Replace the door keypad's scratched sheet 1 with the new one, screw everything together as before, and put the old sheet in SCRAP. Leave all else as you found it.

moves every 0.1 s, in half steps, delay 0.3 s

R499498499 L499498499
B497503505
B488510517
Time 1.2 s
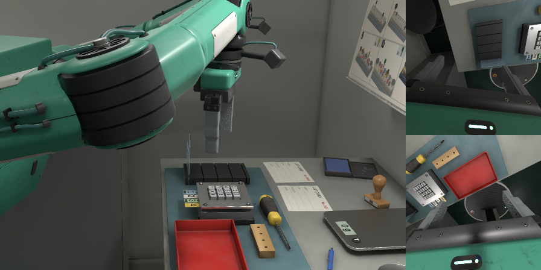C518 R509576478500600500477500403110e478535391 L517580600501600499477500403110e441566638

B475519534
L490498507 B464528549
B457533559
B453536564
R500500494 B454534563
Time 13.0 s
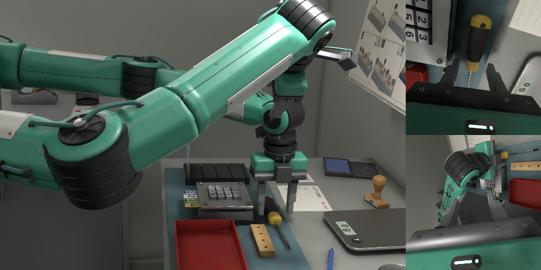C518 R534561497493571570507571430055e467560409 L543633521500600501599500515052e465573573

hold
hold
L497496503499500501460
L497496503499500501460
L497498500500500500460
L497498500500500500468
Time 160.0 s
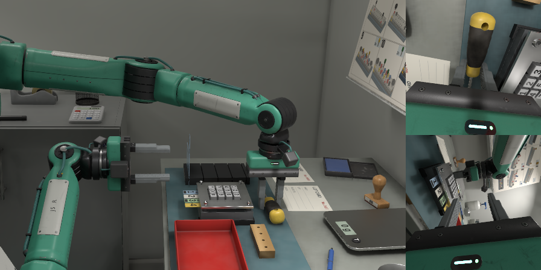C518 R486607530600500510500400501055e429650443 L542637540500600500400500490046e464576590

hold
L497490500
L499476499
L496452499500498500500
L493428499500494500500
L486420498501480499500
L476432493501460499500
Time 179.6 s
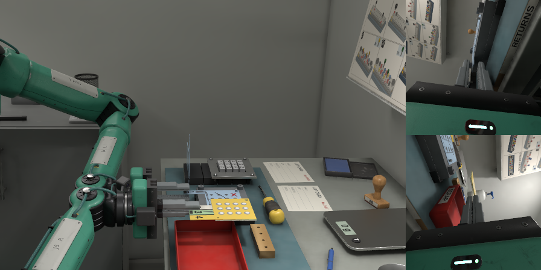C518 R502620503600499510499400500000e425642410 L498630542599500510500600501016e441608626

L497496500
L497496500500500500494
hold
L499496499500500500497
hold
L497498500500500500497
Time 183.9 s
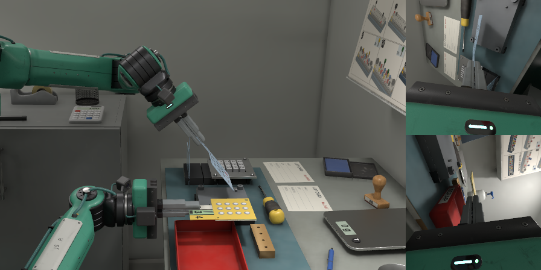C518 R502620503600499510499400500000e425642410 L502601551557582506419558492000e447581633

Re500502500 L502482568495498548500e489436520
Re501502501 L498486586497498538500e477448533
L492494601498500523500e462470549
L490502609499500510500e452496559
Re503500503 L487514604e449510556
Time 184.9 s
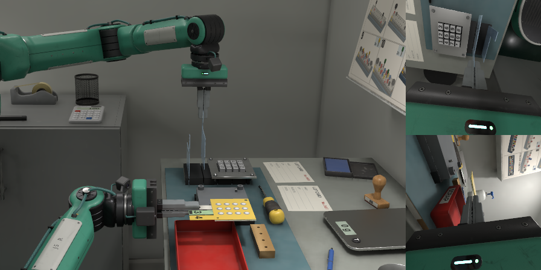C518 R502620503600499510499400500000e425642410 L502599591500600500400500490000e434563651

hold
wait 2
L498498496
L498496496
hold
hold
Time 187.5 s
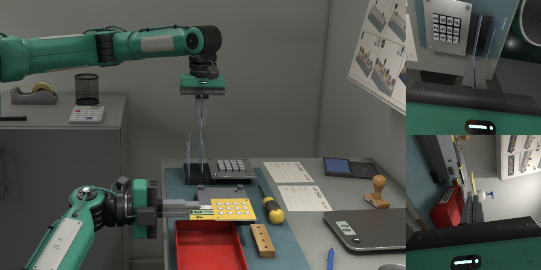C518 R502620503600499510499400500000e425642410 L502605593500600496400500490000e431566653

L500504500501500499500
L497506497
L496508496504500498500
L496510496
L497510497503500500500
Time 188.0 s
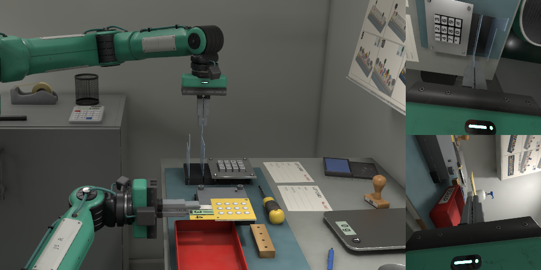C518 R502620503600499510499400500000e425642410 L502605593500600496400500490001e432566652

hold
hold
hold
L502502504497500500500
L504496507494500500500
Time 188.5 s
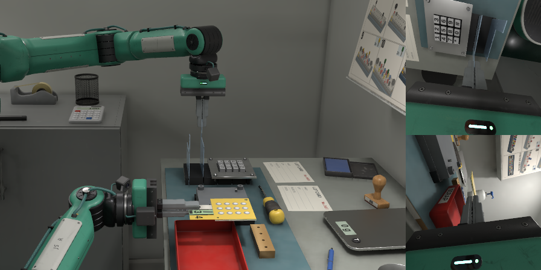C518 R502620503600499510499400500000e425642410 L502605592501600498400500490000e432566652

L503498506
L500498500
L497500497
L496500499
L494498500
L494498500
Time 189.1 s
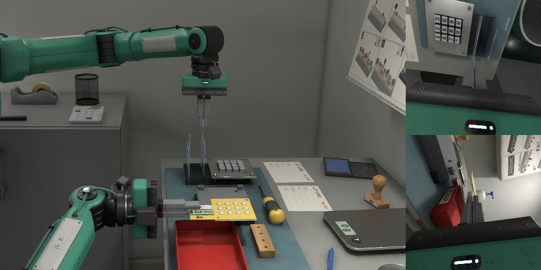C518 R502620503600499510499400500000e425642410 L503605593500600496400500490000e432567652

L494498497
L494498497
L494498497
L493498499
L493498499
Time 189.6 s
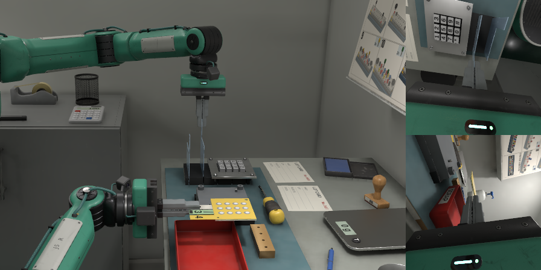C518 R502620503600499510499400500000e425642410 L502605593501600496400500490000e431567653

L494498497
L497500497501500501500
L501502496
L504504496503500503500
L503504497504500501500
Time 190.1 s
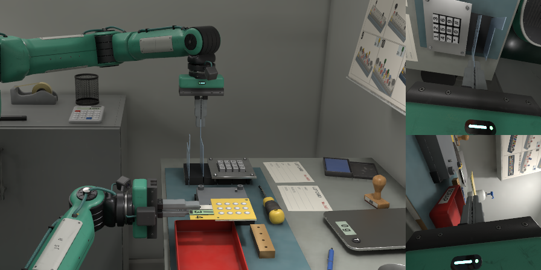C518 R502620503600499510499400500000e425642410 L501605593501600496400501490001e430567653

L500502497
hold
hold
L499504499501500501500
L500510497
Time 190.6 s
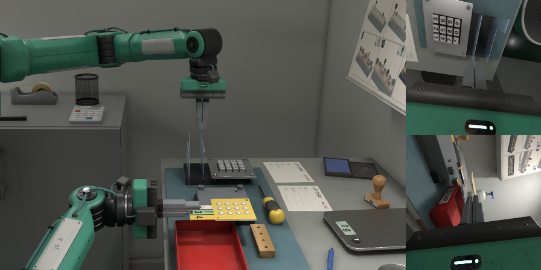C518 R502620503600499510499400500000e425642410 L502607592501600498400500490000e432567652

L498514496503500500500
L497512497e503500497
L497506497e501498499
hold
L499500499
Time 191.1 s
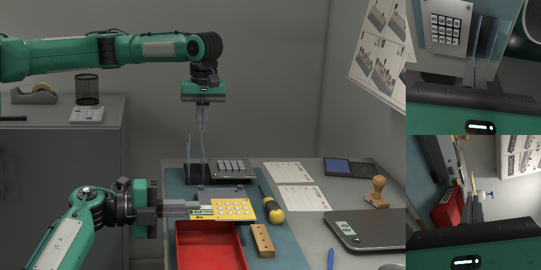C518 R502620503600499510499400500000e425641410 L502609592500600500400500490000e432568652

hold
L499498499501500501522
hold
hold
hold
hold
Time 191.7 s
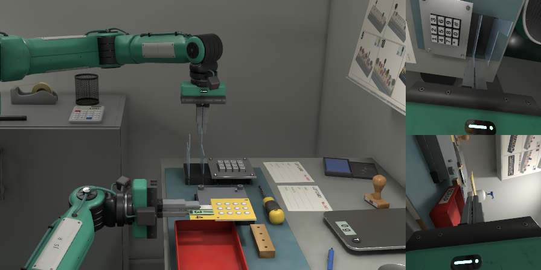C518 R502620503600499510499400500000e425641410 L502610592500600500400500490010e433567651

hold
L499496499
L499482499
L497464497500498497500
L496448496500486497500
L496444493500470500500
L494462486500444500500
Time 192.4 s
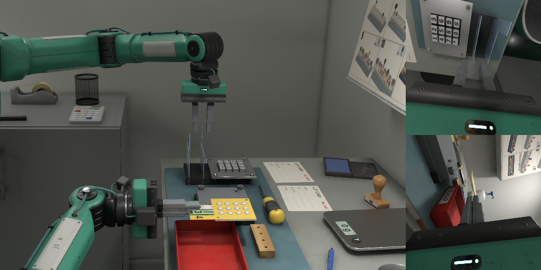C518 R502620503600499510499400500000e425641410 L502608592500600500401500490022e433567651

L492484482501422499500e508488491
L491494480501410499500e506490494
L491492480499406499500
L490494479499404499500
L491496478500404500500
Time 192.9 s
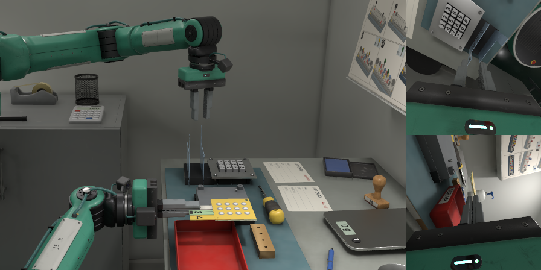C518 R502620503600499509499400500000e425642410 L501599588500600501420501440022e434562650

L491496478501404499500
L491496478500404497500e507492493
L490498479500402497500
L490498479499402499500
L490504479500404500500
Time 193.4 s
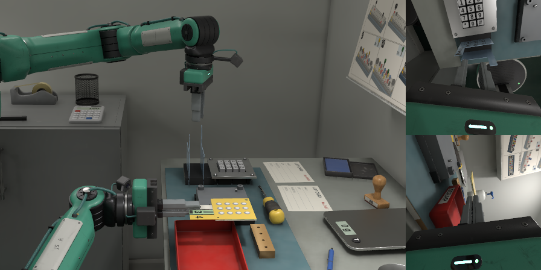C518 R502620503600499510499400500000e425642410 L499598583500600501494501400022e436562648

L491504478500404500500
L491504478500404497500e507498493
L490502479500404497500e506496494
L491502480500406497500e506498494
L492504482499412499500e507502493
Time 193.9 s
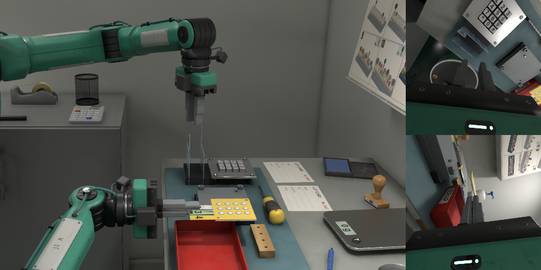C518 R502620503600499510499400500000e425641410 L497599577500600500573500432022e438562646

L494502483500426500500e507502493
L494500486500442500500e506500494
L494500489501458499500
L496500493501472499500
L497500497500486500500
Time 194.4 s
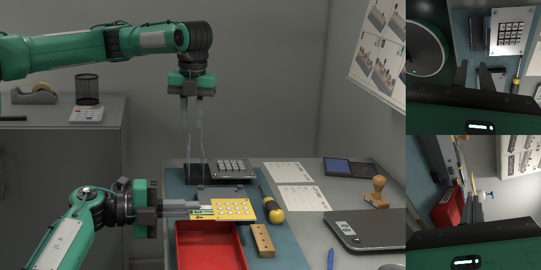C518 R502620503600499509499400500000e425642410 L496600573500600500600500497022e440561645

hold
hold
hold
hold
L497510500
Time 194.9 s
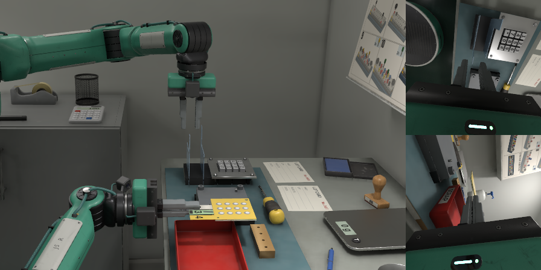C518 R502620503600499510499400500000e425642410 L495600572500600500600500510022e440561644

L497522500
L497532500
L497532500
L497530500
L499524501
L499514501
hold
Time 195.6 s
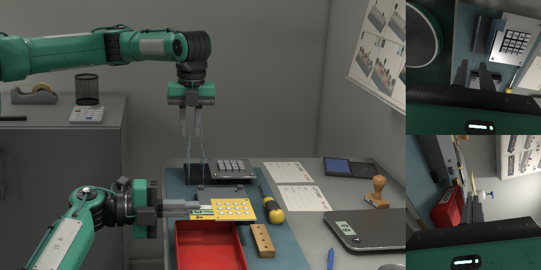C518 R502620503600499510499400500000e425642410 L495606573500600501600500510022e439564645

hold
hold
L499498499499500499494
hold
L499498499500500500494
L499498499500500500494
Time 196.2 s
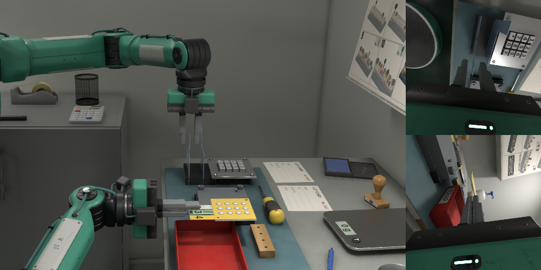C518 R502620503600499510499400500000e425642410 L495610573500600500600500510022e439566645

hold
L497498500500500500497
hold
L499498499500500500497
L499498499
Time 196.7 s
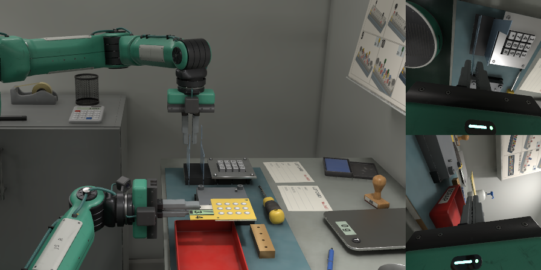C518 R502620503600499510499400500000e425642410 L495610573500600500600500510005e439566645

hold
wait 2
L499484499
L499470499
L499458499
Re500500500 L498452496e507474493
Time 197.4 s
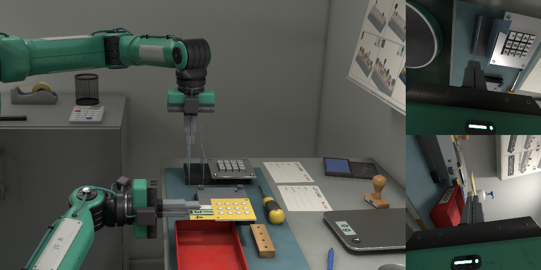C518 R502620503600499510499400500000e425642410 L495610573500600500600500510000e439566645

L501446470501504499500e521470475
L499446441501510499500e534472458
L501450415501514501500e545470441
L503454404501516501500e546446428
L504462409501530499500e541446428
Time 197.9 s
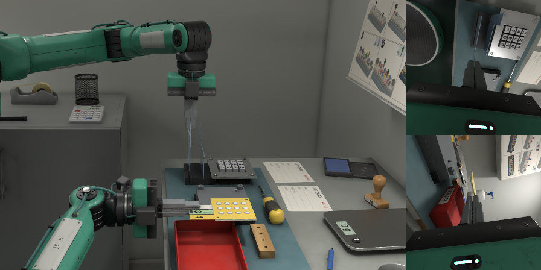C518 R502620503600499510499400500000e425642410 L495598569500600500600500508000e441561643

L502468422504546496500
L500482450506566494500
L502494474507580493500
L503502491508588494500
L503502491508590494500
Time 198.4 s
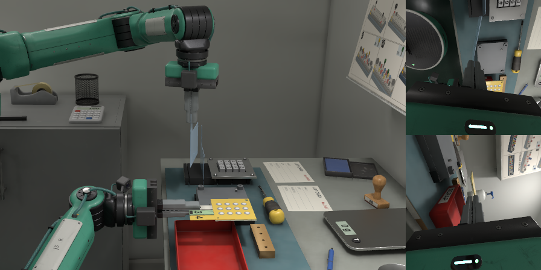C518 R502620503600499509499400500000e425642410 L497588546503600503596498472000e452549625

L501500490508590494500e501500499
L501500490510588493500e500498500
L501504493514588491500e500500500
L501510493521586490500
L501512496528584485500
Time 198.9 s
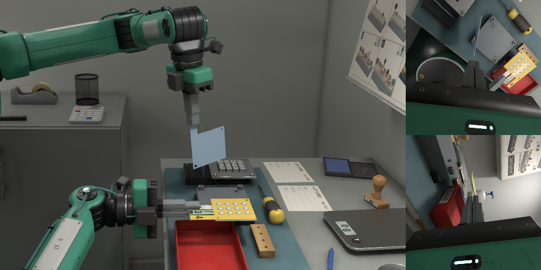C518 R502620503600499510499400500000e425642410 L498589543513599505546498411000e453550624

L501514499535580481500e500488497
L500518503539578476500e497484500
L500520503542576474500e496482502
L500522503543574472500
L500520500543572472500
